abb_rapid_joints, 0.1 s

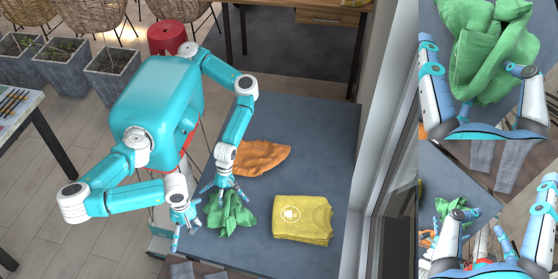R joints 83 117 -72 127 112 -88 -146, 295 -455 240, 1 0 -100, -100 8 -1, 34, tips 0 -24 123, 96 0 109, 0 24 123, -96 0 109. L joints 92 -2 -87 78 -95 55 13, 321 -205 42, -1 -35 -94, 7 -93 35, 70, tips 0 42 123, 96 0 108, 0 -42 123, -96 0 109. Torso joints 414. Base. Camera 697 -1001 1369, -30 60 -74, 94 32 -12
T_ROB_R: MoveAbsJ [82.7,116.7,-71.5,127.1,111.6,-87.8,-146.1], vmax, fine, tool0;
T_ROB_R: g_MoveTo 33.8;
T_ROB_R: Set_thumb [0.0,-23.7,123.3];
T_ROB_R: Set_index [96.2,0.0,108.6];
T_ROB_R: Set_middle [0.0,23.5,123.2];
T_ROB_R: Set_ring [-96.1,0.0,108.6];
T_ROB_L: MoveAbsJ [92.1,-1.7,-87.1,78.4,-95.5,55.4,13.2], vmax, fine, tool0;
T_ROB_L: g_MoveTo 70.1;
T_ROB_L: Set_thumb [0.0,41.9,123.4];
T_ROB_L: Set_index [96.4,0.0,108.3];
T_ROB_L: Set_middle [0.0,-41.6,123.3];
T_ROB_L: Set_ring [-95.9,0.0,108.9];
Set_torso [414.3];
Set_base [0.0,0.0,0.0];

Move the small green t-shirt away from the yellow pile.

T_ROB_R: g_MoveTo 33.9;
T_ROB_R: Set_thumb [0.0,-23.6,123.3];
T_ROB_R: Set_index [96.3,0.0,108.8];
T_ROB_R: Set_middle [0.0,23.4,123.2];
T_ROB_R: Set_ring [-96.7,0.0,108.3];
T_ROB_L: MoveAbsJ [91.6,-2.4,-87.5,77.4,-95.7,55.0,12.8], vmax, fine, tool0;
T_ROB_L: g_MoveTo 70.7;
T_ROB_L: Set_thumb [0.0,42.1,123.5];
T_ROB_L: Set_index [96.7,0.0,108.0];
T_ROB_L: Set_middle [0.0,-42.1,123.3];
T_ROB_L: Set_ring [-95.9,0.0,109.0];
Set_base [0.1,0.0,0.0];
